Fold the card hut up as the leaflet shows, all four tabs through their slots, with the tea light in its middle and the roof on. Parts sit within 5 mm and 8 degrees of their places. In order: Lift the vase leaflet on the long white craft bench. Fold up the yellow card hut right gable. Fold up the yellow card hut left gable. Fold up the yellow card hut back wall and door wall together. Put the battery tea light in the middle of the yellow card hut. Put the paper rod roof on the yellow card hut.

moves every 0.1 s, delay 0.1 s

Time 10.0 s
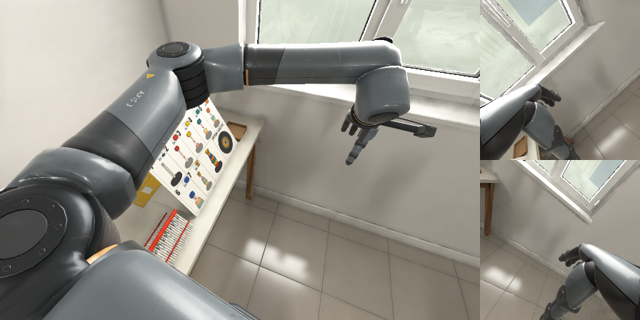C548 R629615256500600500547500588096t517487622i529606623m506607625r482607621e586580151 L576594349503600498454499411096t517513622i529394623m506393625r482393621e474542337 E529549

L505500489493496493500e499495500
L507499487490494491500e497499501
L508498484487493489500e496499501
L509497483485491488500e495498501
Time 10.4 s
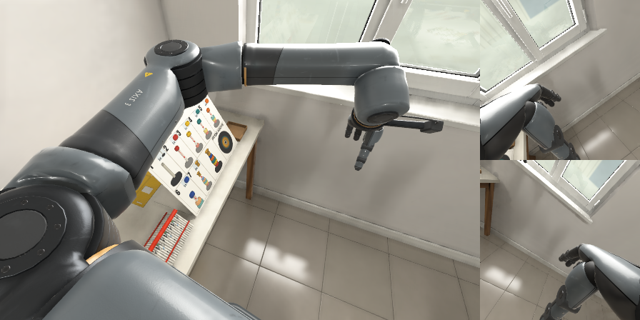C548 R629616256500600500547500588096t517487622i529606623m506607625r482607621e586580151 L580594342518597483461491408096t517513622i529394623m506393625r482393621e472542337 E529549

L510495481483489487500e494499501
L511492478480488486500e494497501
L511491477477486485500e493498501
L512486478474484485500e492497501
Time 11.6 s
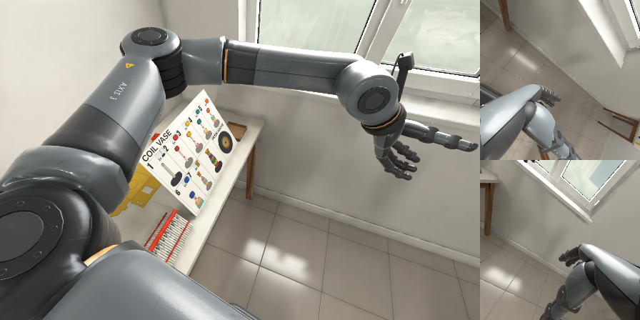C548 R629615256500600500547500588096t517487622i529606623m506607625r482607621e586580151 L596567320594502467495402480096t517513622i529394623m506393625r482393621e463536338 E529549

L502474512449471491500e489497500
L500476518446470492500e489497500
L497479524443470492500
L495481530442469492500
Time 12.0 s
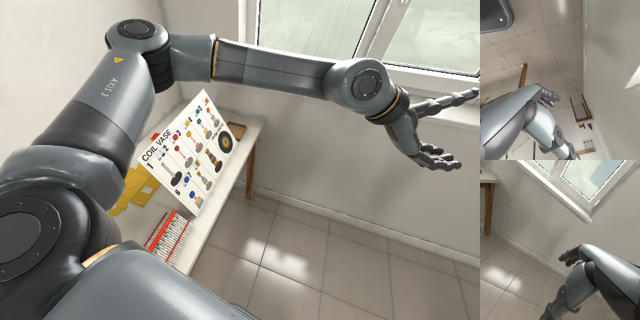C548 R629615256500600500547500588096t517487622i529606623m506607625r482607621e586579151 L597556328598483513479413545096t517513622i529394623m506393625r482393621e458534338 E529549

L491484537439468491500
L486485545435466488500
L480489554434463485500
L473495560437462483500
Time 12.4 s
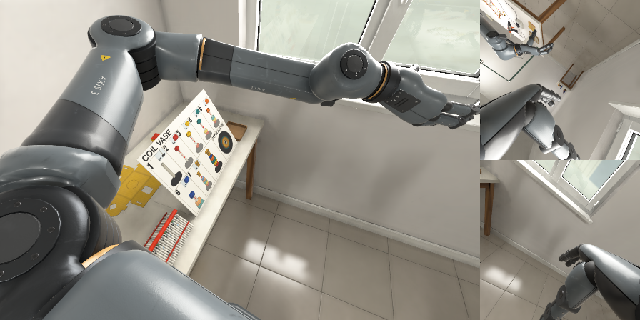C548 R629615256500600500547500588096t517487622i529606623m506607625r482607621e586580151 L591550348575509565436485576096t517513622i529394623m506393625r482393621e451533338 E529549

L467504561441461483500
L461513559444460483500e481502498
L455521554447460483500e481500497
L450528548449459483500e481500496
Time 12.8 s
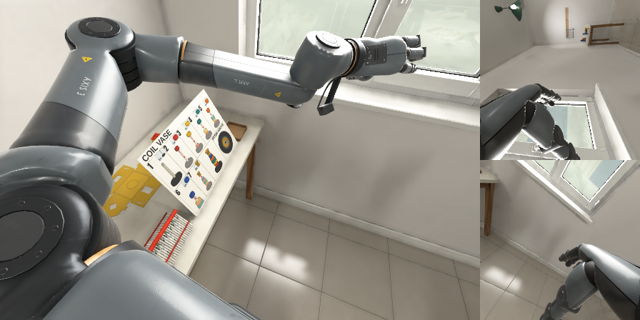C548 R629615256500600500547500588096t517487622i529606623m506607625r482607621e586580151 L575555374541559569414550509096t517513622i529394623m506393625r482393621e443534336 E529549

L447535539453457485500e482500496
L444539531457457487500e484500496
L442539524461457489500e483498495
L439536518465457491500e485495494
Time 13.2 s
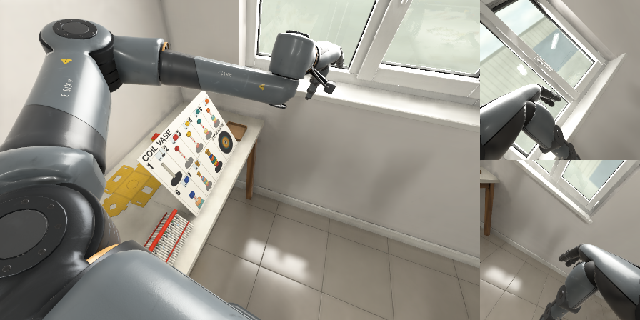C548 R629615256500600500547500588096t517487622i529606623m506607625r482607621e586580151 L550572389525590535449543425096t517513622i529394623m506393625r482393621e435534334 E529549

L439531514470459494500e485491493
L439524511474460495500e485489492
L441517508478462496500e486487491
L443513505480464497500e487487491
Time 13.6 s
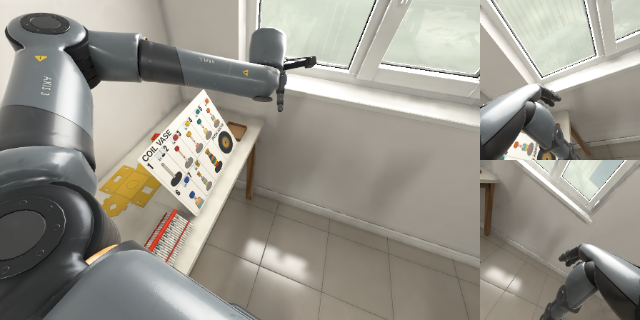C548 R629615256500600500547500588096t517487622i529606623m506607625r482607621e586580151 L520585394524597504516501401096t517513622i529394623m506393625r482393621e428529331 E529549

L447509501482467497500e488488491
L451507497484469498500e489489491
L456506494485471499500e490491491
L462504492487474499500e491492492
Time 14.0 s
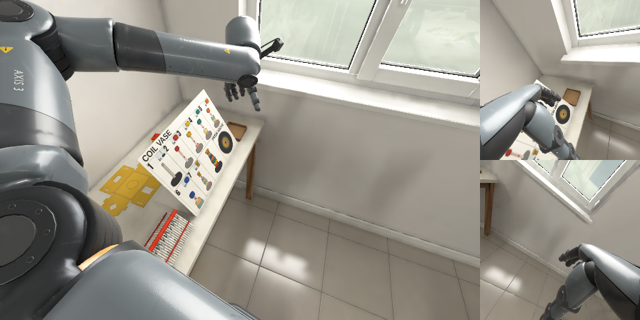C548 R629615256500600500547500588096t517487622i529606623m506607625r482607621e586580151 L501589393529596494555478420096t517513622i529394623m506393625r482393621e423525326 E529549

L467503490488477499500e491493492
L472502490489480499500e492495493
L477502490491483499500e494497495
L482501491493486499500e495496495
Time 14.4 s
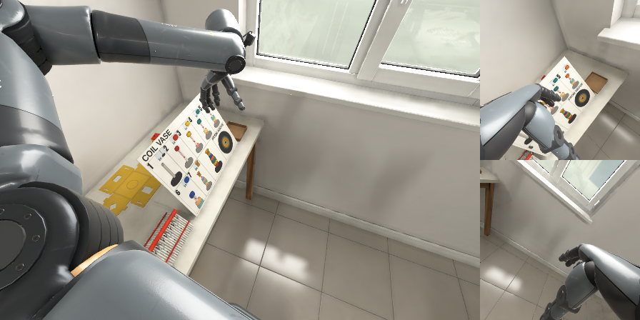C548 R629615256500600500547500588096t517487622i529606623m506607625r482607621e586579151 L487590388535593488578464448096t517513622i529394623m506393625r482393621e419522323 E529549

L487500492494489500500
L490501494495492500500
L494500496496495500500
L496500498498497500500
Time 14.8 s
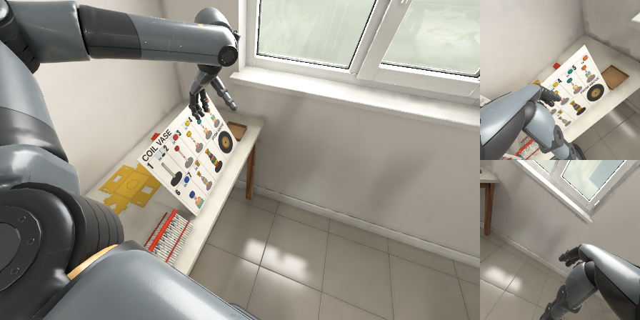C548 R629615256500600500547500588096t517487622i529606623m506607625r482607621e586580151 L481591384538591485584459465096t517513622i529394623m506393625r482393621e417522322 E529549

hold
hold
hold
R500500501
R499500503501500501500
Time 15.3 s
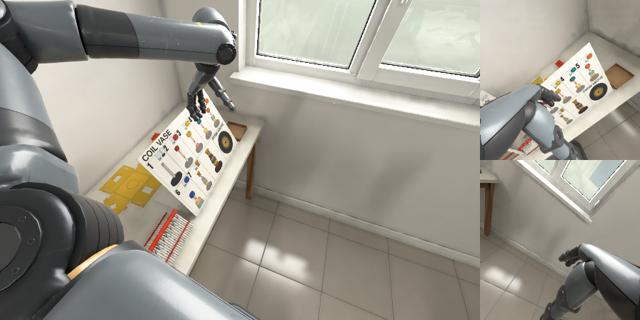C548 R629615257500600500547500588096t517487622i529606623m506607625r482607621e586580151 L481591384538591485585459466096t517513622i529394623m506393625r482393621e417522322 E529549

R497500506501499502500
R494500510502499502500
R492501514503499503500
R489501518504498504500e505510509
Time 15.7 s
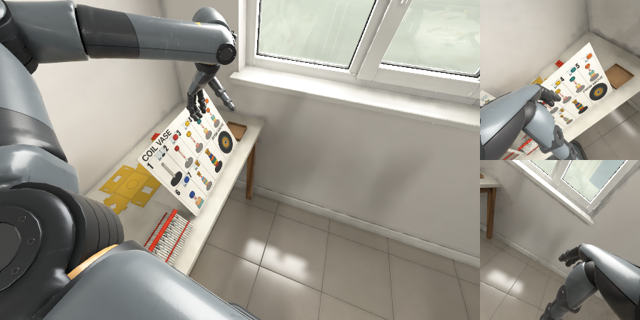C548 R626615261497600503546499589096t517487622i529606623m506607625r482607621e588581153 L481591384538591485585459466096t517513622i529394623m506393625r482393621e417522322 E529549

R487500522505497505500e506512512
R483499525505497506500e509512514
R480498528505496507500e511511516
R478497532506496508500e512512518
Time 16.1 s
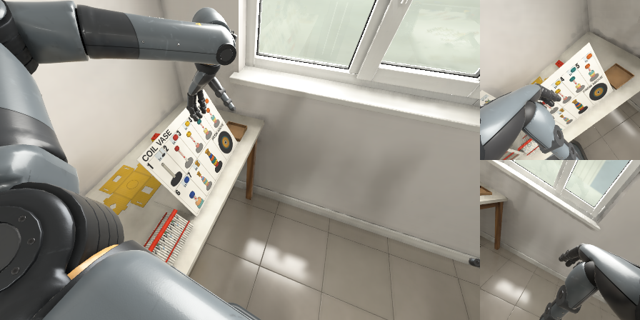C548 R619615272488599509541497591096t517487622i529606623m506607625r482607621e592586160 L481591384538591485585459466096t517513622i529394623m506393625r482393621e417522322 E529549

R475496534506495509500e513512521
R471495535506494509500
R468492536506493509500
R465490537506493510500
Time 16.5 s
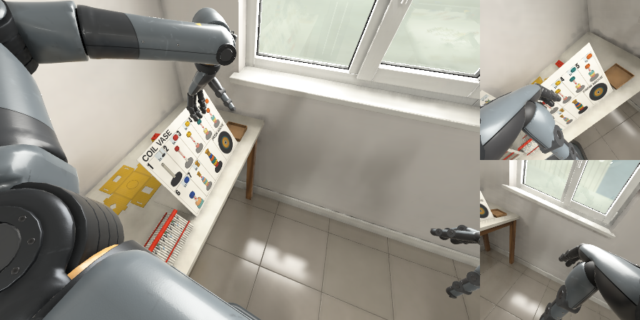C548 R603612290471594516533494594096t517487622i529606623m506607625r482607621e599591170 L481591384538591485585459466096t517513622i529394623m506393625r482393621e417522322 E529549

R462489537505492510500
R458488536504491510500
R455486533504490509500e517504534
R452485531503490509500e518499536
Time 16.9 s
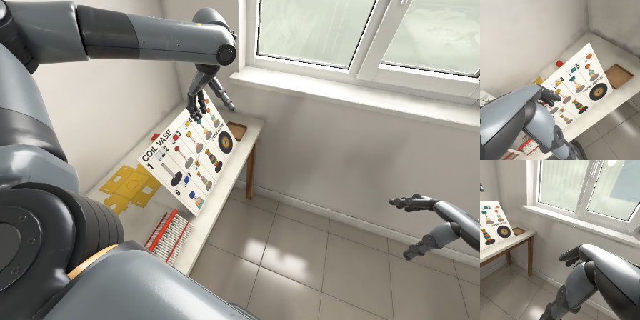C548 R587607303458589516522492597096t517487622i529606623m506607625r482607621e606594185 L481591384538591485585459466096t517513622i529394623m506393625r482393621e417522322 E529549

R451485528501490508500e517497539
R451485525500489508500e516495540
R450486521499489507500e515491541
R450487517498489505500e515487541
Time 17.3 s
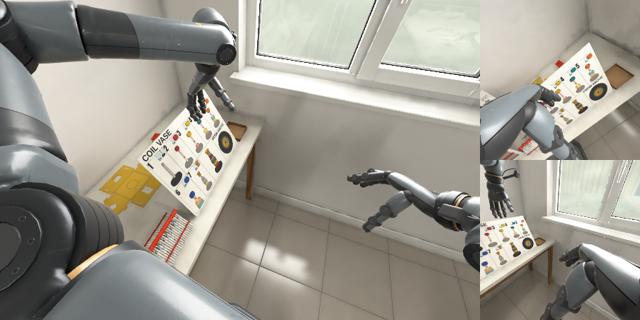C548 R564601314446584508506495600096t517487622i529606623m506607625r482607621e613591203 L481591384538591485585459466096t517513622i529394623m506393625r482393621e417522322 E529549

R451489513497489504500e513484541
R453491509495490502500e512480541
R456493505494490501500e510476540
R460496502494491500500e509472538
